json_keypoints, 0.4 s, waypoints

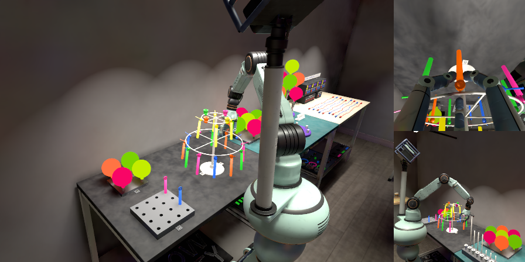R 441 -232 939, -7 28 -96, -92 34 17, 42, tips 0 -13 146, 12 8 147, -52 30 147. Base. Camera -385 866 1579, 63 -65 -42, -70 -71 4
{"arm": {"points": [449.1, -265.7, 1053.4, 469.7, -242.4, 933.4, 412.1, -220.9, 943.9], "thumb": [0.0, -13.4, 146.5], "index": [12.3, 7.9, 147.1], "middle": [-51.5, 30.0, 146.7]}, "base": [0.0, 0.0, 0.000]}

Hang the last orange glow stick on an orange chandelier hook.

{"arm": {"points": [448.7, -265.8, 1053.5, 469.3, -242.4, 933.5, 411.4, -220.8, 944.1], "thumb": [0.0, -16.4, 145.5], "index": [15.3, 8.9, 147.1], "middle": [-51.8, 30.2, 146.7]}, "base": [-0.7, 0.1, 0.000]}
